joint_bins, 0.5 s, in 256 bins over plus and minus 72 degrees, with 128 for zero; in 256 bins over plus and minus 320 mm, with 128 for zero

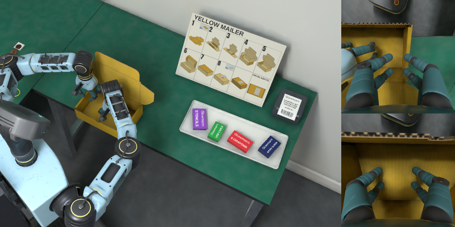R joints 79 -12 -93 55 82 -83 -42, 466 121 17, 0 1 -100, -35 94 1, 60, tips 19 -39 130, 19 36 131, -19 38 131, -19 -40 130. L joints 58 55 -53 114 77 -106 -20, 433 238 102, 0 1 -100, -32 95 1, 22, tips 18 19 131, 19 -19 130, -19 -19 131, -19 19 130. Torso joints 617. Base. Camera -66 -714 1692, 37 35 -86, 74 -68 4

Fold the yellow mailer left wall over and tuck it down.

128 128 128 128 128 128 128 153 128 128 128 128 128 128 128 128 128 128 128 128 124 129 127 128 126 133 127 56 128 128 128 128 127 128 128 128 128 128 128 128 128 128 128 128
